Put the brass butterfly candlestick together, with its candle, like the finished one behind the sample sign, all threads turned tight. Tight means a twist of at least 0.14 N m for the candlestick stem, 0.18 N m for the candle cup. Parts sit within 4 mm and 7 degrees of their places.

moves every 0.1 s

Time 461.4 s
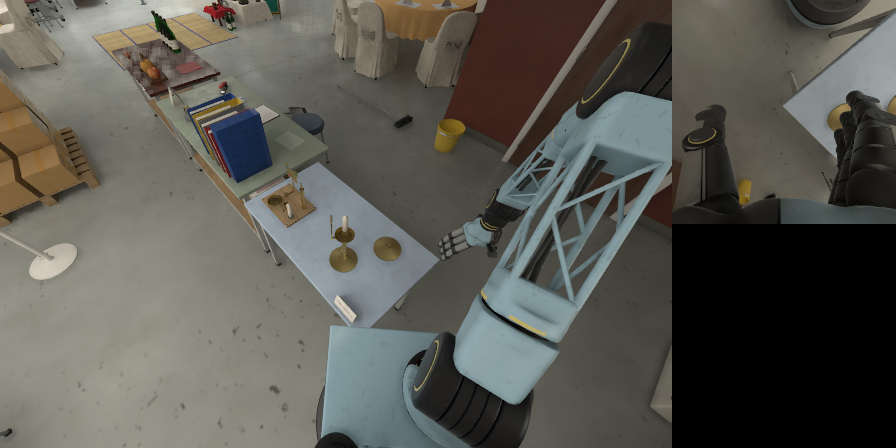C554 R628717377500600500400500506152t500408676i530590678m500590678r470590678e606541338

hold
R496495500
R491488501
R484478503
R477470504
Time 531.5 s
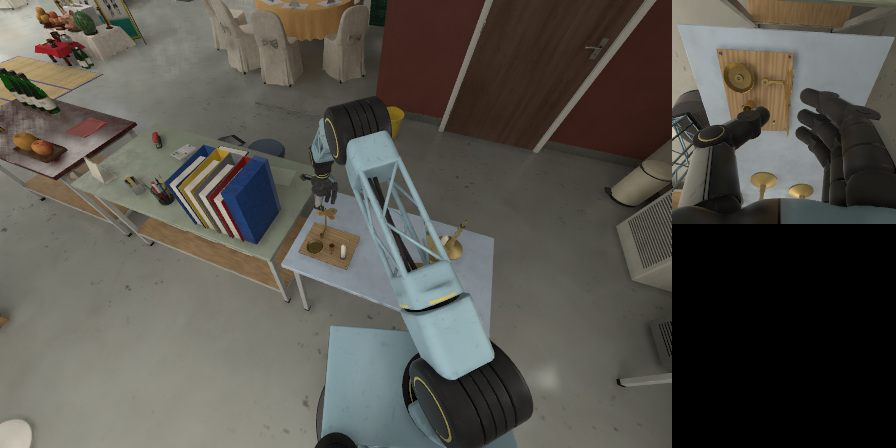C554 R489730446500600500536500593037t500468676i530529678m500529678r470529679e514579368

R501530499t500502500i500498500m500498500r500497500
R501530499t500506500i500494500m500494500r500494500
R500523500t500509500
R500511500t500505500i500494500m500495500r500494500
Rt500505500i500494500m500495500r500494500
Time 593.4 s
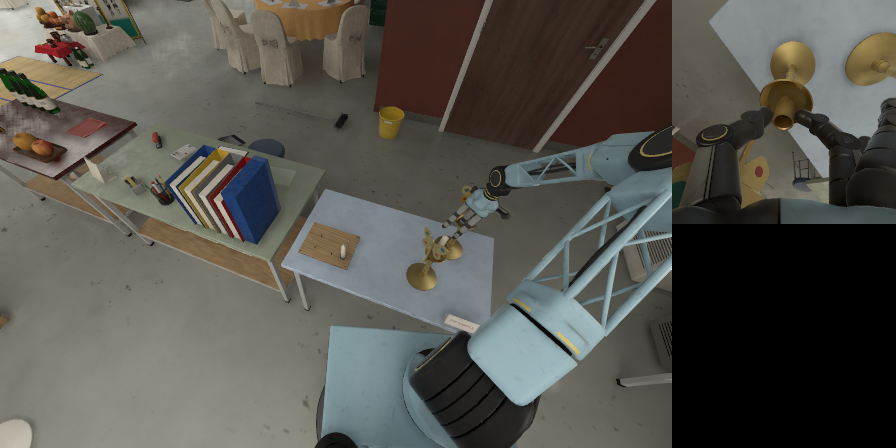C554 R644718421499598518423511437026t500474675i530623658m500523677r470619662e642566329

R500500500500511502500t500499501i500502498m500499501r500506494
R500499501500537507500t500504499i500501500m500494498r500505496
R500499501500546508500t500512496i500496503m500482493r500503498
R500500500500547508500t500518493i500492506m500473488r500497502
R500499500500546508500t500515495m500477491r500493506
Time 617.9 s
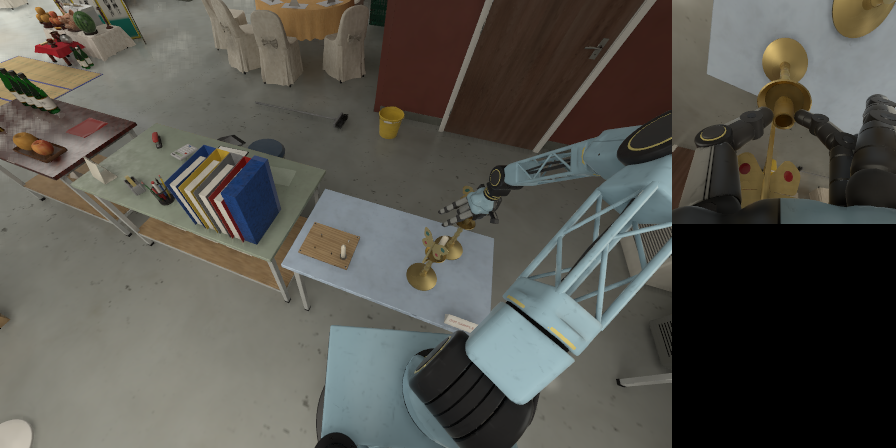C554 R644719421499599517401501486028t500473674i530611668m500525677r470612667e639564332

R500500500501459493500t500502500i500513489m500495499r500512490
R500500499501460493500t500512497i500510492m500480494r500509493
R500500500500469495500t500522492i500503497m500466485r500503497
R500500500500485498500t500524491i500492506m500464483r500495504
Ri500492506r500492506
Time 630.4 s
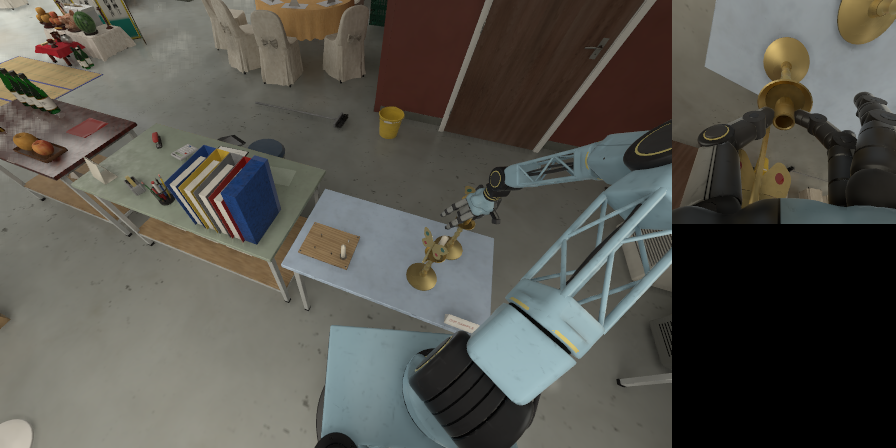C554 R644719421499598518400500493022t500476675i530598675m500522677r470598675e641566331

R500499500500541507500t500517494i500496502r500496501
R500500500499540507500t500512496i500497501m500480493r500498501
R499500500499538507500t500504499i500500499m500492498r500501500
R499499500500532506500t500499500i500502499m500500499
R499500500500507501500t500499500i500503499
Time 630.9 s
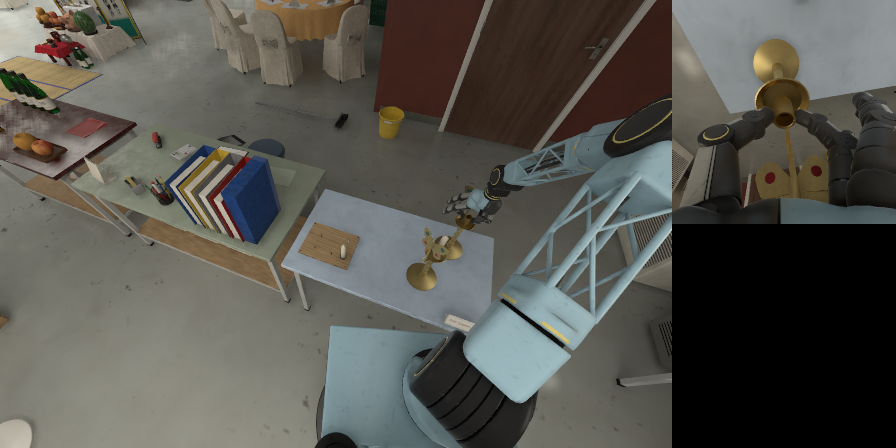C554 R644719421499598518417489554025t500475675i530597675m500523677r470598675e633562336

R499501499500480496500m500500499
R500501499500466494500t500499500m500501500
R500500499500463494500t500498499m500502500
R500500500500464494500
R500500500500464494500t500500501i500526482m500502501r500527482
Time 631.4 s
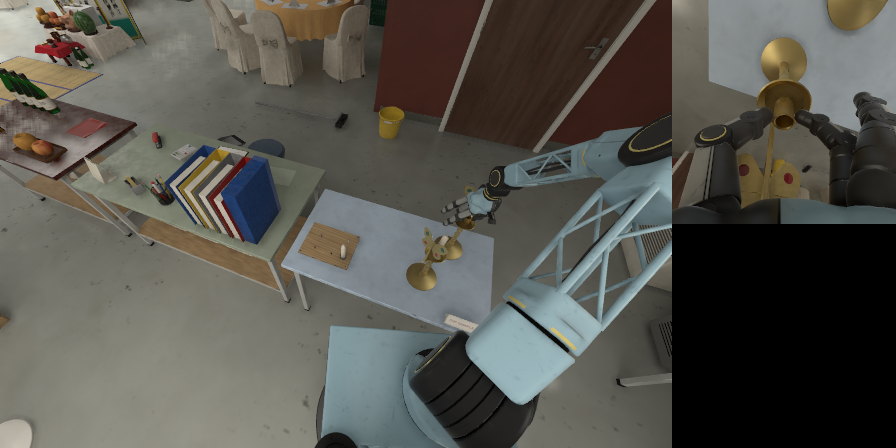C554 R644719421499599517400500495029t500473674i530599675m500525677r470598675e639565332

R500500500500464494500t500502500m500496499r500526482
R500500500500470495500t500512497i500516489m500480494r500516489
R500500500501495499500t500500501i500508493m500499501r500507494
R500500500501521503500t500503499i500503498m500496499
R500500500500533506500t500512496i500498502m500481493r500503497
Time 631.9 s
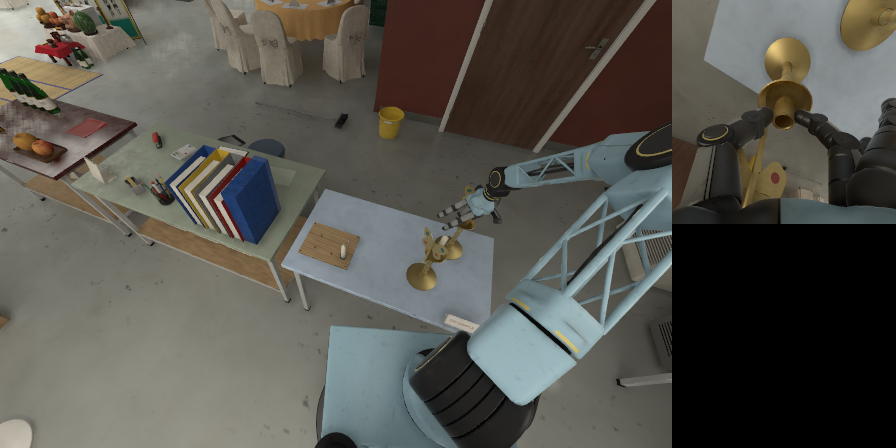C554 R644719421499598518402503478026t500474675i530623658m500523678r470621660e642566330

R500500500499536506500t500522491i500493506m500467484r500496503
R500499500500536506500r500492507
R500499500500536506500t500515494m500476490r500495504
R500499500500536506500t500505499i500502498m500492498r500501499
R499499499500533506500t500499500i500505496m500501500r500505496
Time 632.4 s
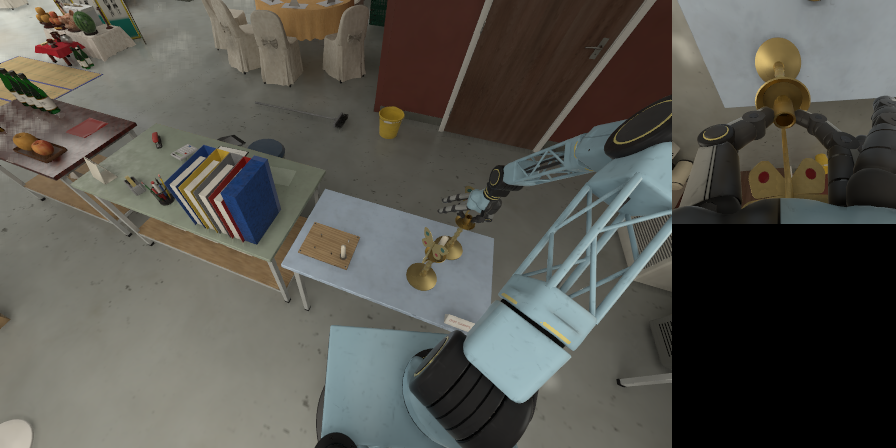C554 R644719421499598518413490549023t500476675i530618663m500522677r470617664e634562336

R499499498500516503500t500498500
R500500499500498500500m500501500
R500501500499490498500t500499500m500501500
R500500500500488498500t500498500m500501500
R499500500500488498500
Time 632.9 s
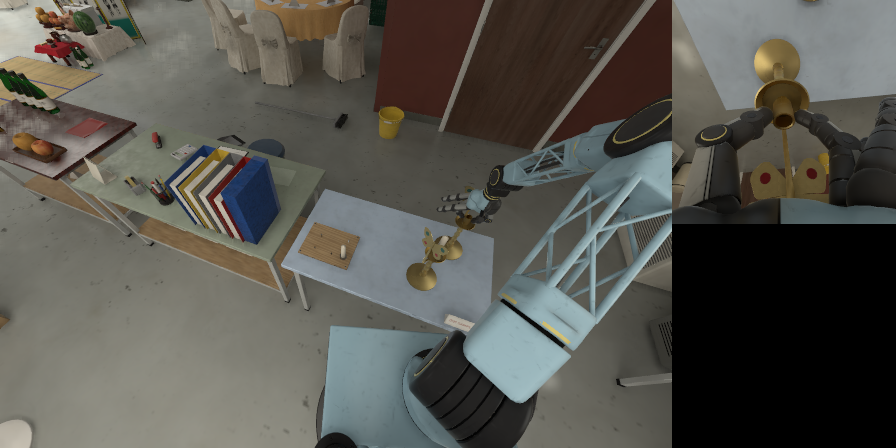C554 R644719421499598517411491544028t500473675i530622660m500524677r470621660e634562336

R500500499500487498500t500499500
R500500500500478496500m500501500
R500500500500469494500t500499500i500501499m500502500r500502498
R500500500500465494500t500498501i500502498m500503501
R500500500500465494500t500500501i500503497m500500501r500503497e518510487
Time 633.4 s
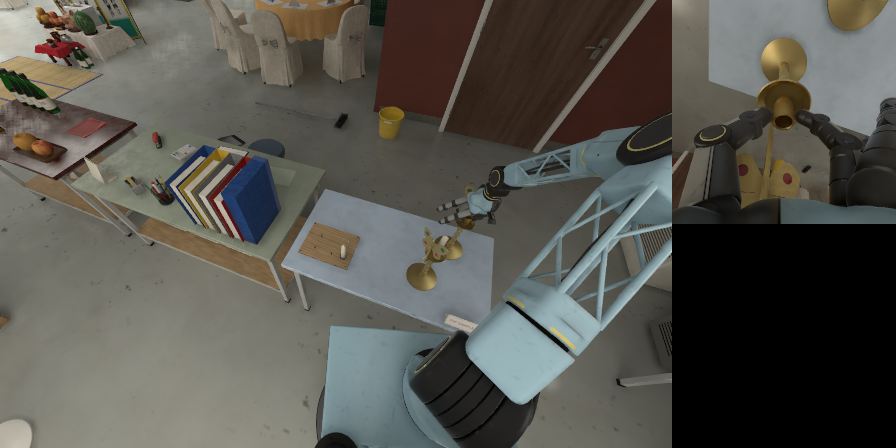C554 R644719421499599517400500495032t500471675i530623659m500526678r470622659e639564333

R500500500500465494500t500503501m500496501
R500500499500470495500t500504500
R500500500501494499500t500504499i500500501m500494498
R500500500500521504500t500510497i500495504m500485494r500494505
R499500500500534506500t500513495i500493506m500479491r500493506
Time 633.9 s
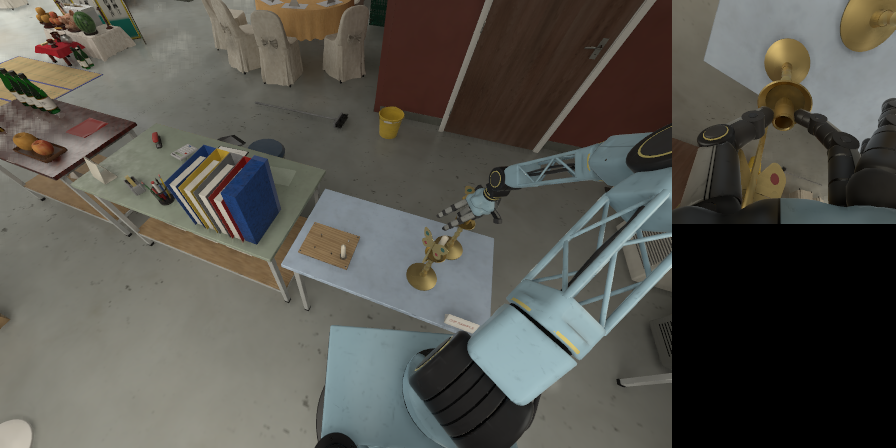C554 R644719421499599517401501485024t500475675i530622659m500522677r470622659e642566330

R500499501500536506500i500492506m500481493r500492506
R500499500500536506500t500513496i500492506m500481493r500492506
R500499500500536506500t500510497i500495504m500485495r500495504
R500499500500536506500t500503499i500501499m500494498r500501499
R499500498500531506500t500499500i500505496m500501500r500505496
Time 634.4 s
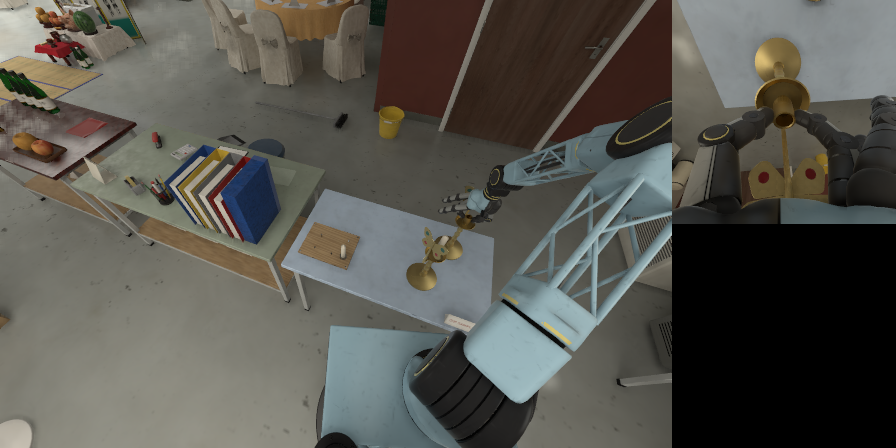C554 R644719421499598517413490549023t500475675i530615664m500522677r470615665e634562335

R499500498500506501500
R500500499500480496500t500499500m500501500
R500500500500467494500t500499500
R500500500500464494500t500497500m500502500
R500500500500464494500
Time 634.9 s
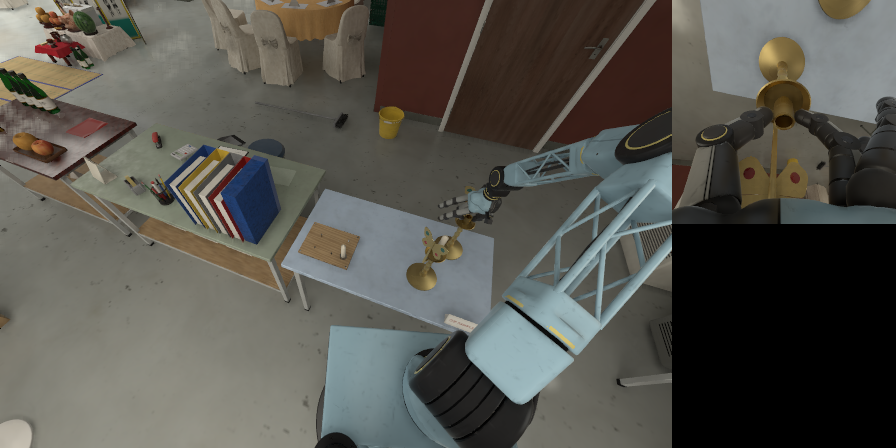C554 R644719421499598517400497509029t500472675i530619661m500524677r470619662e638564333

R500500500500464494500t500501500i500506496r500506495
R500500500500464494500t500503499i500505496m500495499r500505496
R501500499500468494500t500514496i500498502m500479493r500499501
R500500500500480496500t500501501i500501499m500499501r500502498
R500500500500493499500t500502500i500501499m500495499r500501499
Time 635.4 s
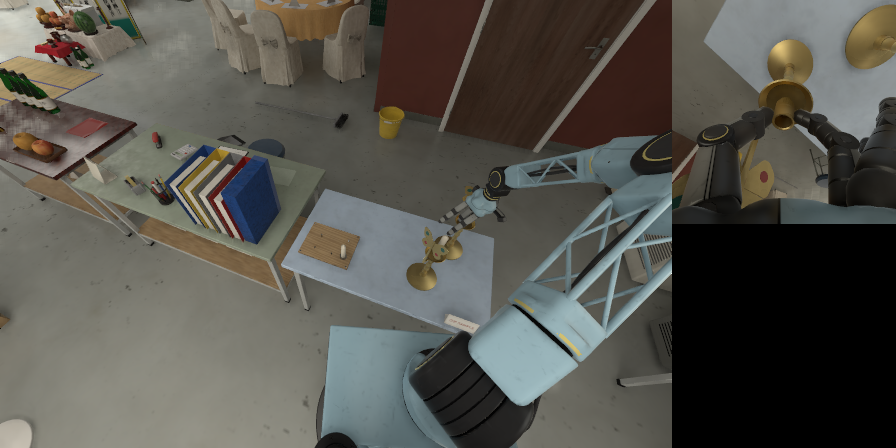C554 R644719421499599517410507458025t500474675i530622659m500523678r470622659e644568329

Rt500512496i500497503m500480493r500497503
Rt500522491i500492506m500467484r500493506
Rt500522491i500492506m500466484
Rt500523490i500492506m500464482r500492506
Rt500525489i500492505m500462481r500492506
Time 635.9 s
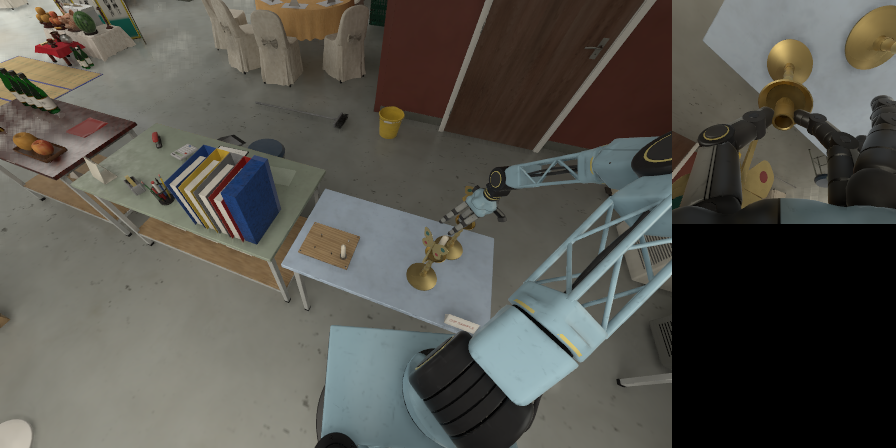C554 R644719421499598517409506458022t500476675i530614665m500521677r470615665e645568328

Ri500492505r500492505
Ri500492505r500492505
Ri500492505r500492505
Ri500492505r500492505
R500500500500502500500i500492504r500492504
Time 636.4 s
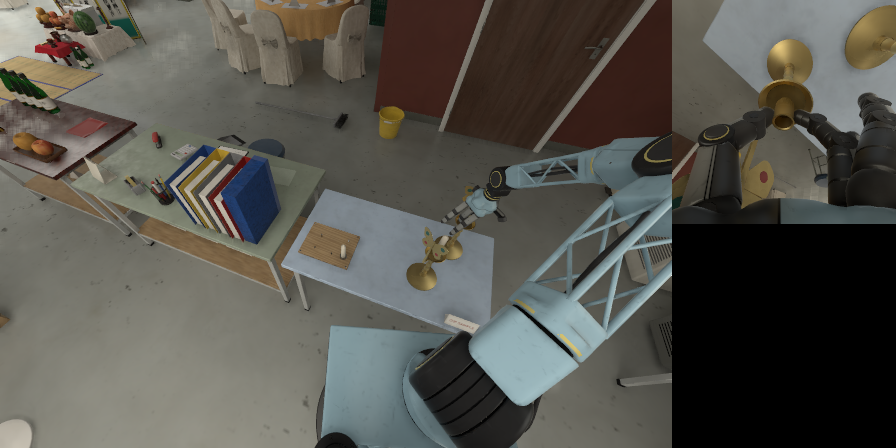C554 R644719421499599517409506458021t500476675i530602673m500521677r470602673e645568328

R500500500500507501500i500493503
R500499500500513502500
R500500500500517502500i500497502r500496502
R500500500500517502500
R500499500500513502500
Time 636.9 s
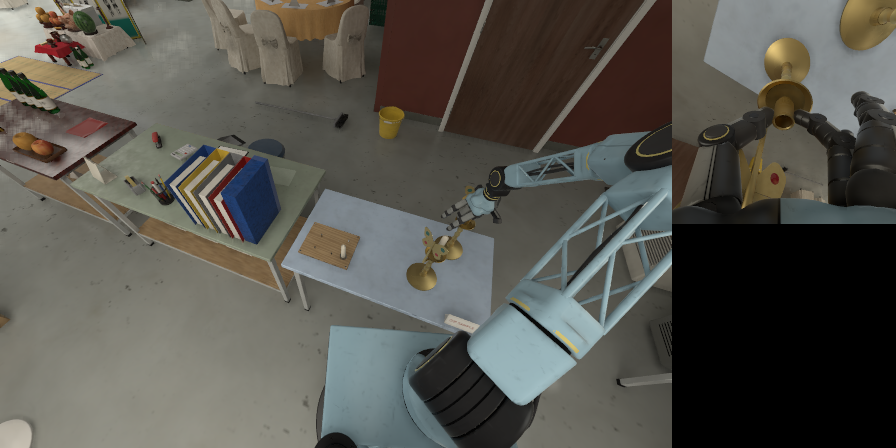C554 R644719421499599517402502481022t500476675i530596676m500521677r470595676e642566330

R500500499500509502500
R500500500500498500500
hold
hold
hold
hold
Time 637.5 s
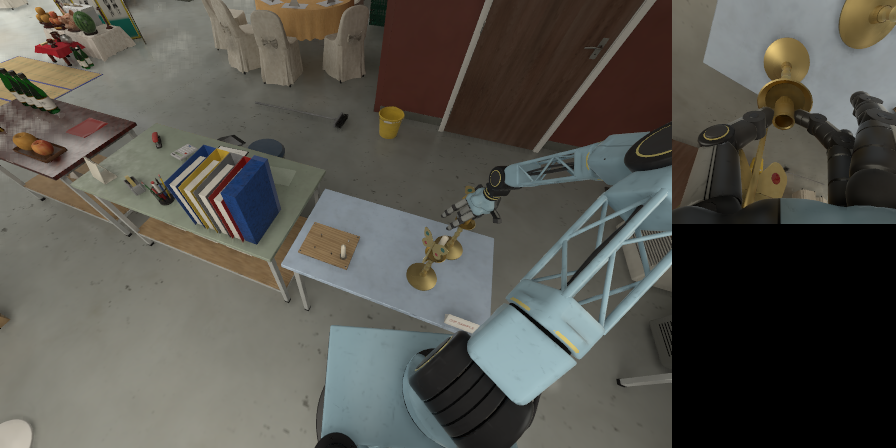C554 R644719421498599517402502480022t500476675i530595677m500522677r470595677e642566330

Rt500516494m500474489
Rt500504499m500493498
Rt500499500m500500501
Rm500501500
Rt500499500
Rm500500499
Rt500497500m500503500
Rt500493500i500512493m500506500r500512493
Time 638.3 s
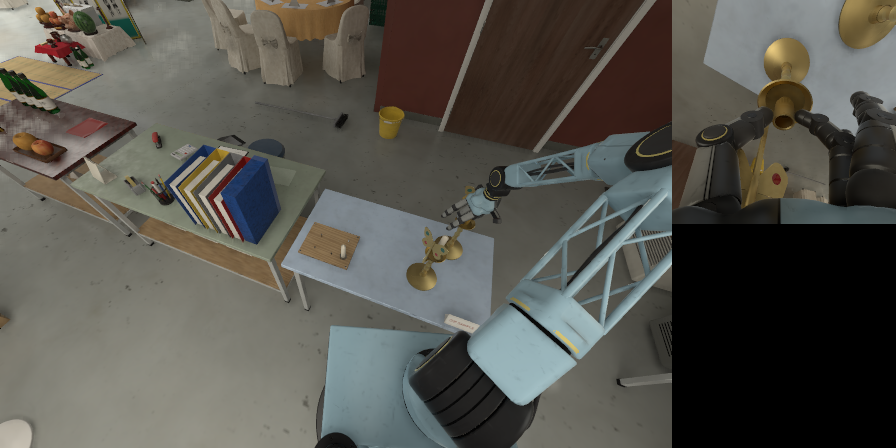C554 R644719421499599517402502481028t500473675i530595677m500525677r470595677e642566330

Rt500492500i500517491m500507500r500517491
Rt500495500i500519489m500504500r500520488
Rt500498501i500516489r500516489
Ri500508494r500513490
Ri500505496r500509492
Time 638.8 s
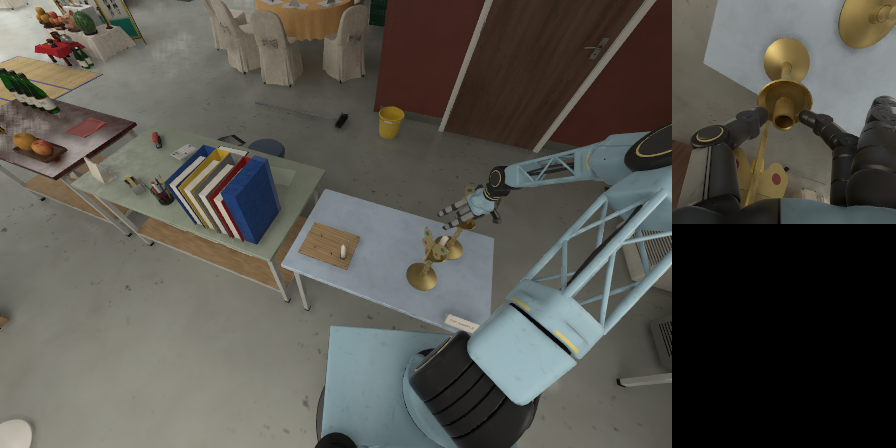C554 R644719421499599517402502481040t500467676i530617663m500530678r470620661e642566330

Ri500505496r500506495
Ri500505496
R500497500i500505495
R500488500
R498480500i500504496
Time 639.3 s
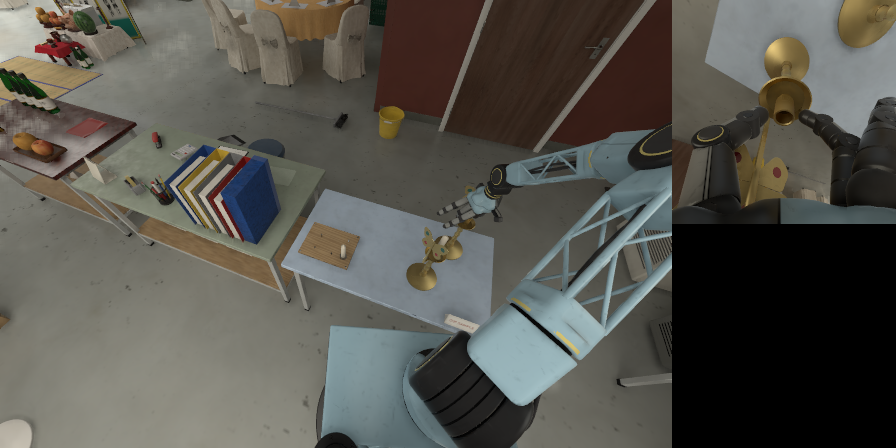C554 R644716421499598517402502481040t500467676i530620661m500530678r470624657e641565329

R494479499i500503497
R488485500t500502500i500505496m500499501
R479492502499501500500t500504499i500504496m500496499r500499501
R469498502t500501500m500501500r500501500
R458499503498501500500i500505496m500499500
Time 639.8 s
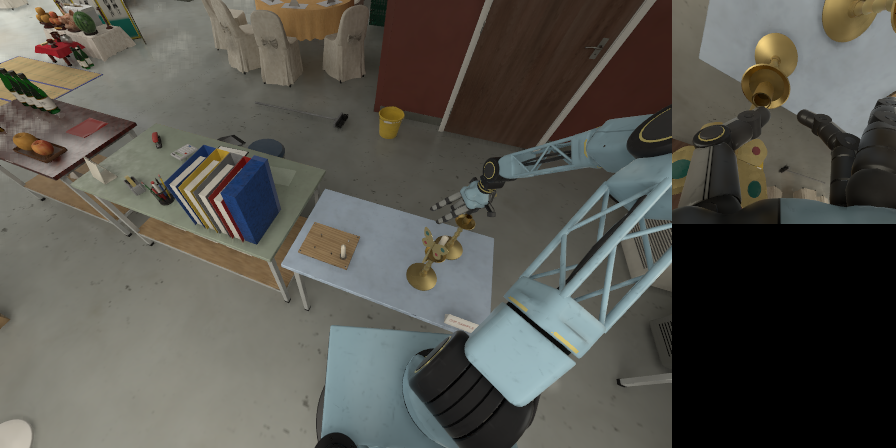C554 R633711422499599516402502482037t500469676i530620661m500529677r470625657e636558330

R451499502498501500500i500503497m500501501
R447500502498502500500
R446500503498502500500i500504496
R446500503497501501500
R446500503497501501500i500505496
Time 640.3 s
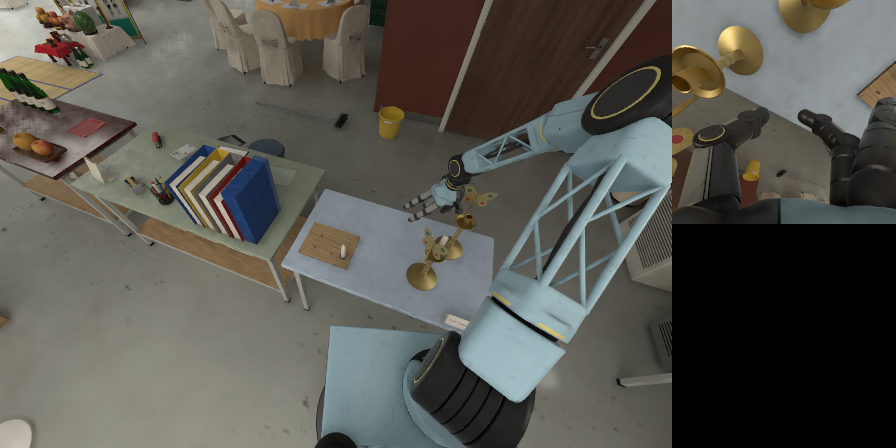C554 R604711423499599512401501485037t500469676i530621660m500529678r470624658e619553340

R446500503498502500500i500505496
R446500502498502500500
R446503501498501501500e472499516
R448507498498501501500e473502516
R449511495498501501500
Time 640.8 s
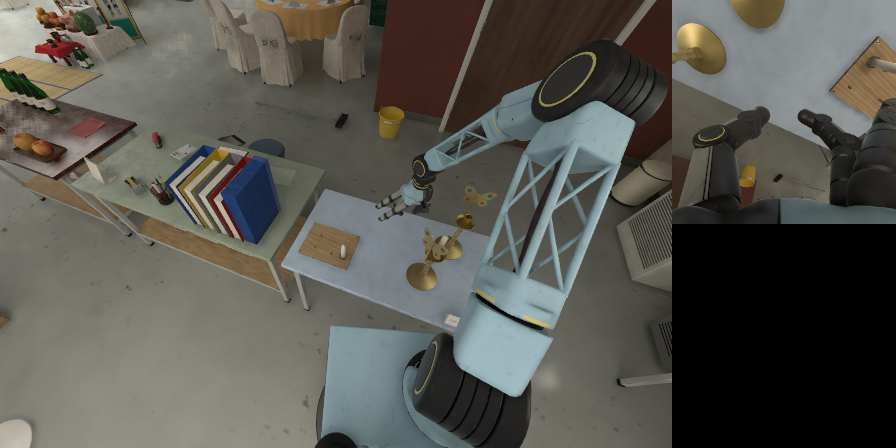C554 R575713422498600509401499488037t500469676i530623658m500529678r470624658e601551350

R449514492498502501500
R451518489498502500500
R453521487498501500500
R453522487498501501500
R453521487498502501500
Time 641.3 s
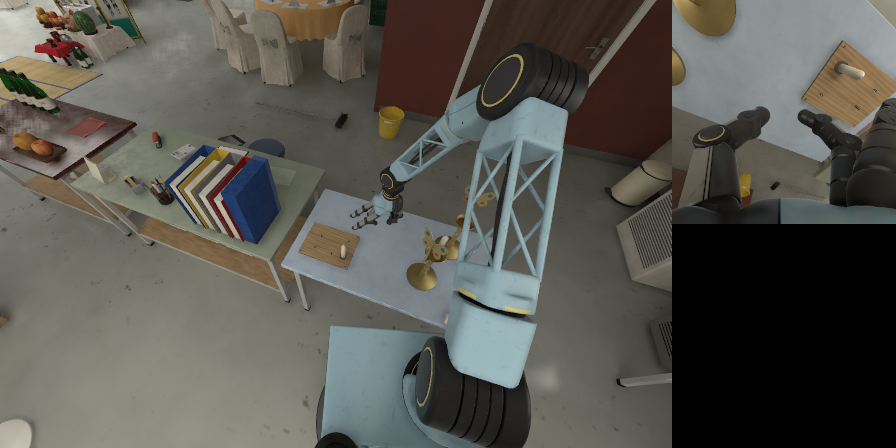C554 R549723416498600505400498491037t500469676i530623658m500529678r470624658e583554359

R454522486
R452522487499501501500
R453522487498502501500
R454521487498502501500
R455521487498501500500
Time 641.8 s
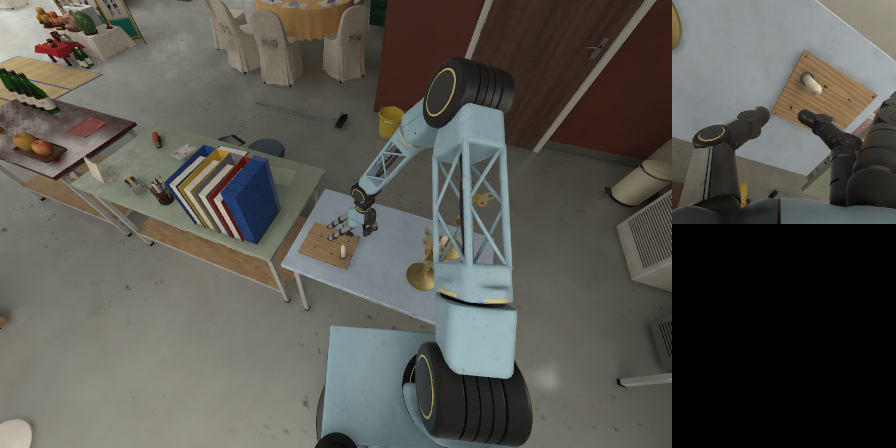C554 R524735408497600501400497495037t500469676i530623658m500529678r470624658e562562367

R458519488499501500500
R468516491499501501500
R479513494
R490513496
R496512499
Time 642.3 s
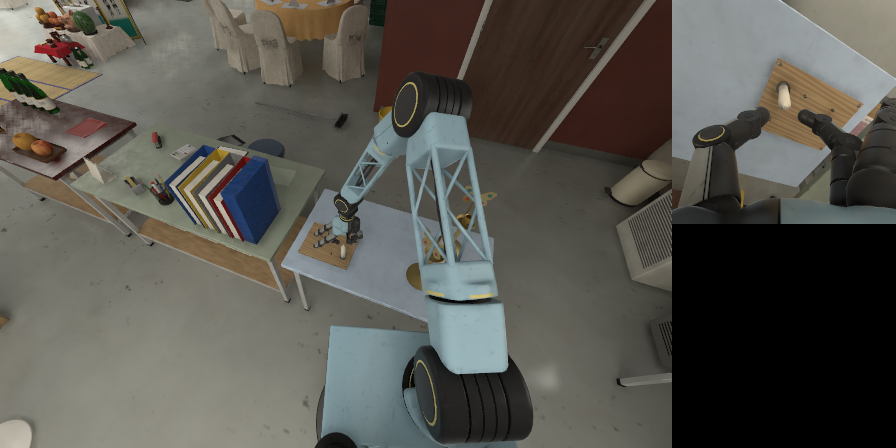C554 R511744404496600500400496496037t500469676i530623658m500529678r470624658e549568371

R499508500
hold
hold
hold
hold
hold
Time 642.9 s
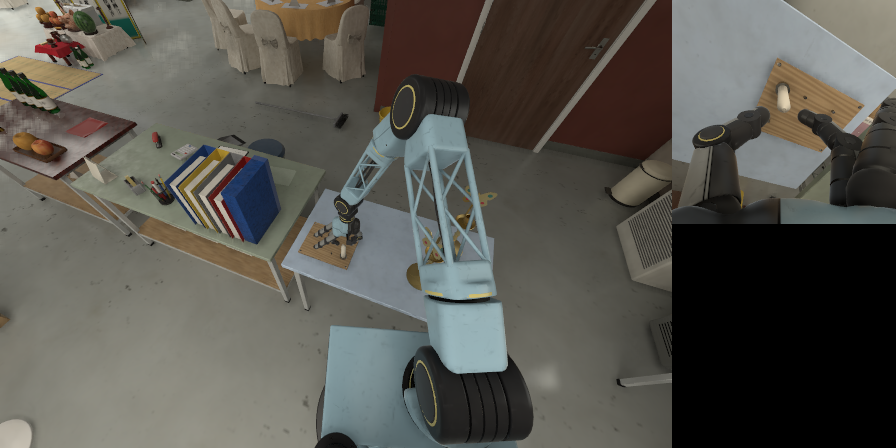C554 R511745404496600500400496496037t500469676i530623658m500529678r470624658e548570371

hold
R499506500
R499513500
R499519500
R500522500t500502500m500498500
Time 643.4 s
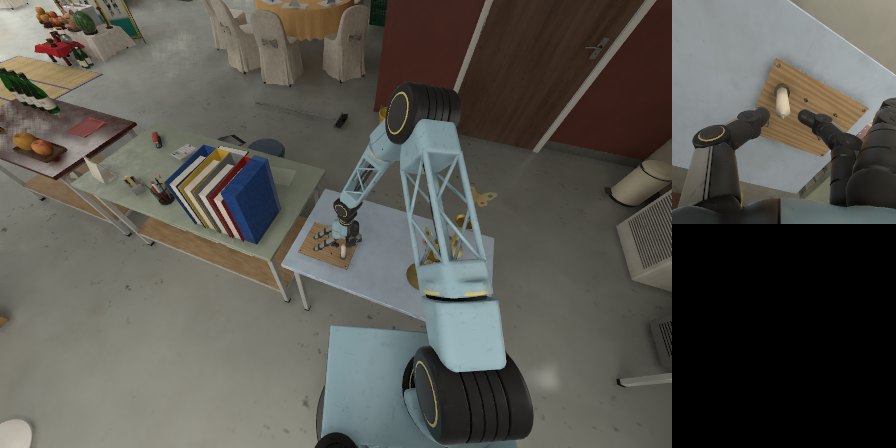C554 R511751404496600499400496496037t500469676i530623658m500529678r470624658e547574373

R501519500m500499500
R500514500t500507498i500499500m500489497r500499501
Rt500501500i500501499m500498500r500501499
Rt500502500m500498500
R500500500t500510497i500502499m500486495r500498501
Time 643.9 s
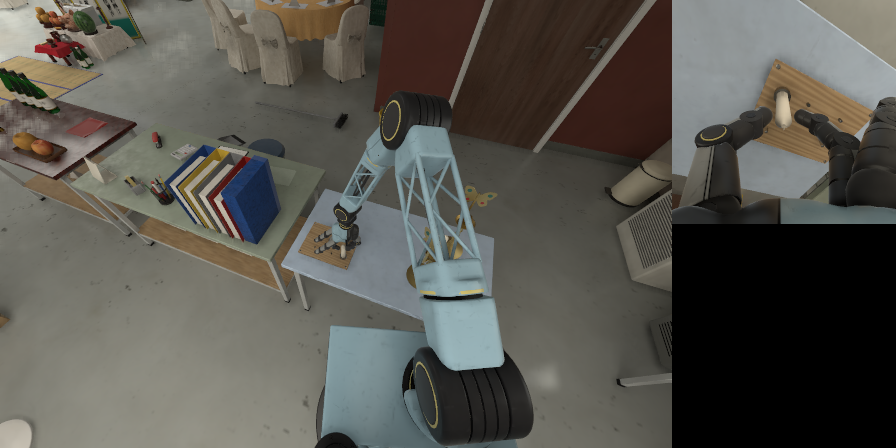C554 R511756405496600500400496496029t500472675i530622660m500524678r470623658e545579375

Rt500500501i500504497m500500501r500501499
Rt500502501m500499501
Rt500502500i500502498m500498500
Rt500515495i500497503m500478492r500500499
Rt500525489i500494505m500465482r500495504
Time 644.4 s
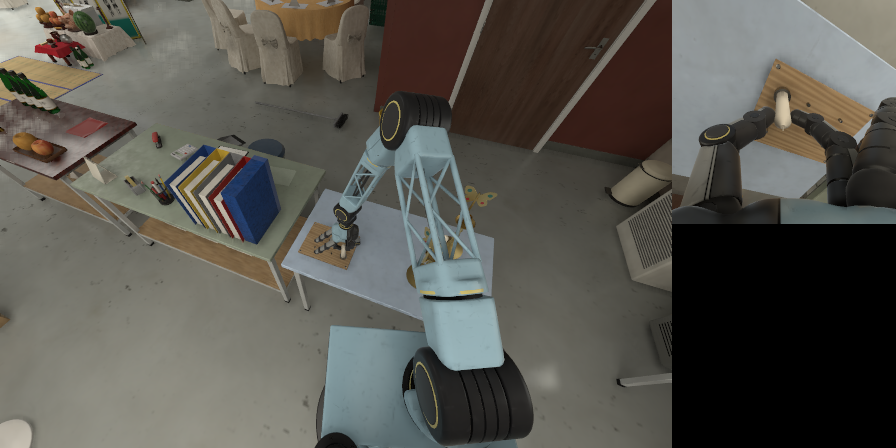C554 R511756405496600500400496496016t500477675i530622660m500517676r470620661e544579375

Rt500504499i500502498m500495499r500502498
Rt500513495i500500499m500481492r500503498
Rt500522491i500496503m500468484r500501499
Rt500524490i500492506m500466482r500495504
Ri500492506r500492506
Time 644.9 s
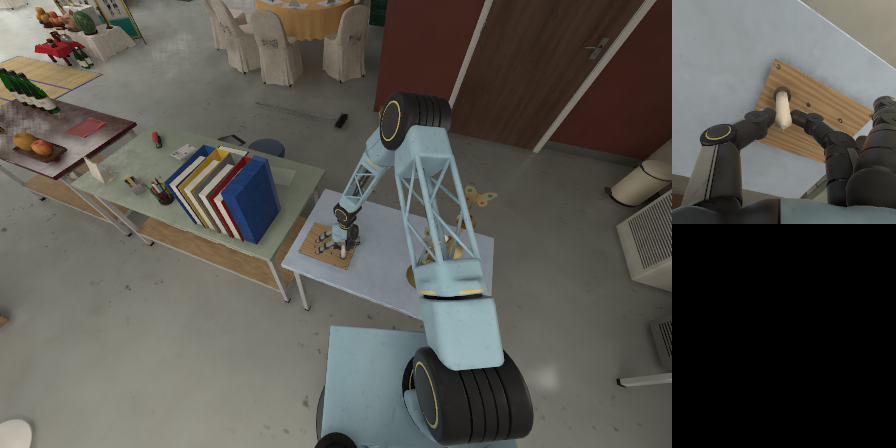C554 R511756405496600500400496496015t500478675i530616664m500517676r470616664e544579375

Rt500522491i500492506m500468484r500492506
Rt500521491i500492505m500469484r500494504
Rt500520492i500492505m500470486r500495503
R501498500i500492505m500471486r500496503
R501491500t500519492i500492505r500495503
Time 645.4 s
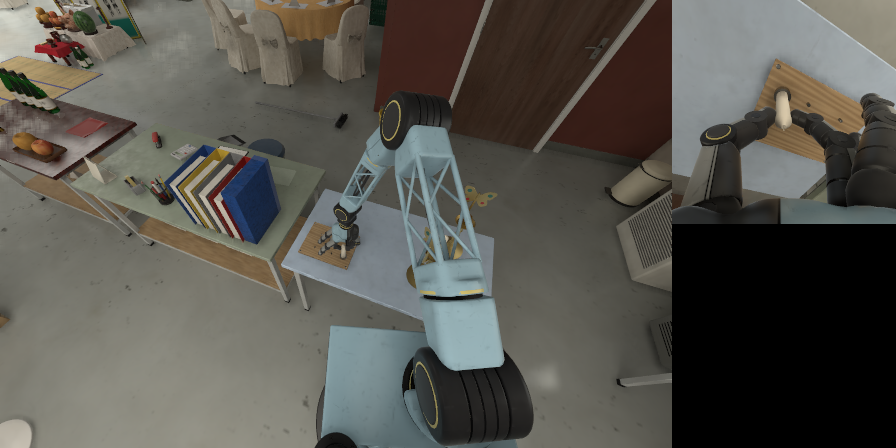C554 R511756405496600500400496496015t500478675i530604672m500517677r470608670e545579375

R500482500i500492504m500472487
R501477500t500518493r500499500
R503476500i500496502m500473487r500499501
R509478501499501500500i500496501r500497501
R518480502
